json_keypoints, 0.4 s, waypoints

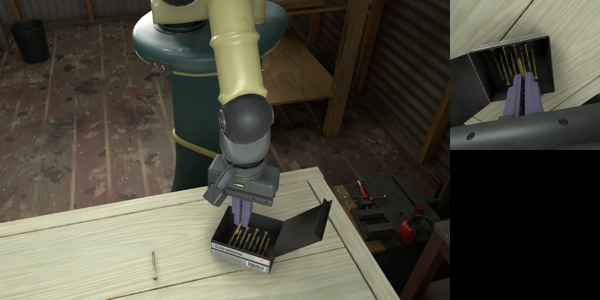R 436 389 950, -1 0 -100, 19 -98 0, 3. Camera 873 611 1520, -66 -39 -64, -51 86 0
{"arm": {"points": [437.0, 389.1, 1070.3, 433.5, 400.2, 950.3, 437.9, 377.5, 950.3]}}

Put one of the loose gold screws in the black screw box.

{"arm": {"points": [435.7, 390.4, 1068.0, 433.5, 400.6, 948.0, 436.9, 380.8, 948.0]}}
